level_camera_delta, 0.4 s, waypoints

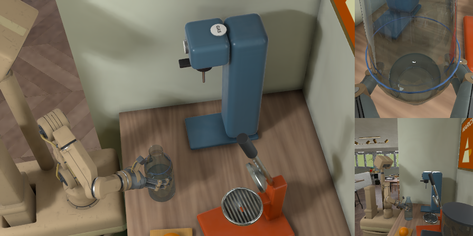R -133 1412 831, 70 50 51, 59 -1 -81, 80, tips 0 -48 123, 10 46 123, -10 47 123. Camera 1540, -4 81 59, 100 5 0

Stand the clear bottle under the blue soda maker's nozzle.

R500492500500500500485t500525498i500480499m500479500
